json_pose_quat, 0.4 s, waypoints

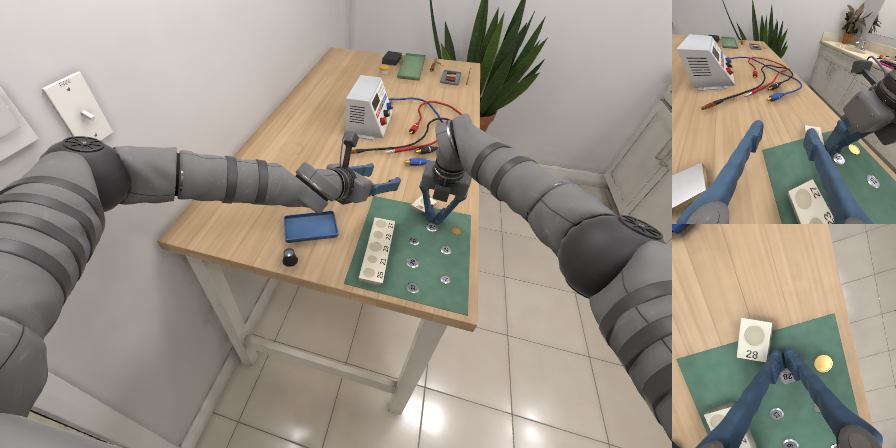R 733 -90 14, 17 -3 -99, -18 -98 0, 4. L 742 59 105, 79 -45 -42, -49 -87 -1, 64. Camera 98 19 605, 67 16 -72, 23 -97 0
{"right": {"position": [0.733, -0.090, 0.014], "rotation": [0.008, 0.992, -0.092, 0.085], "gripper": 0.004}, "left": {"position": [0.742, 0.059, 0.105], "rotation": [0.134, 0.814, -0.218, 0.521], "gripper": 0.064}}

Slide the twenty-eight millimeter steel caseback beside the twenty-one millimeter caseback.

{"right": {"position": [0.701, -0.083, 0.010], "rotation": [0.005, 0.995, -0.047, 0.089], "gripper": 0.006}}
